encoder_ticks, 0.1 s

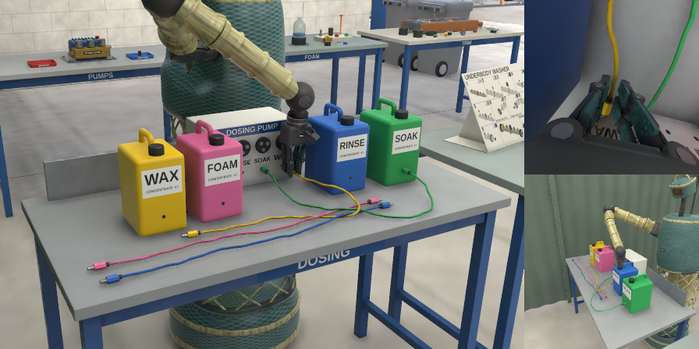R joints 118 31 44 125 104 54 79, 542 -96 62, -13 0 -99, -3 -100 0, 16. Torso joints 694. Base. Camera 2029 -1114 719, -80 49 -35, 52 85 1
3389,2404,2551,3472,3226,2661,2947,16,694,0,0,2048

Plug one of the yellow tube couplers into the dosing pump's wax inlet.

3392,2405,2550,3482,3222,2658,2957,0,694,0,0,2048
